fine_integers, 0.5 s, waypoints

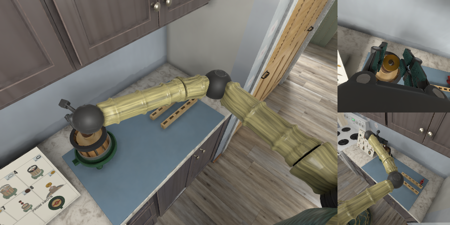R 913 86 323, 76 -4 -64, -4 -100 2, 43. Base. Camera 336 187 923, 42 -46 -78, -74 -68 0
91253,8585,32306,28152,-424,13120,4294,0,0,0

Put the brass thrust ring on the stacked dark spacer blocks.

91474,8797,32263,28159,-426,13182,3341,3,-2,6
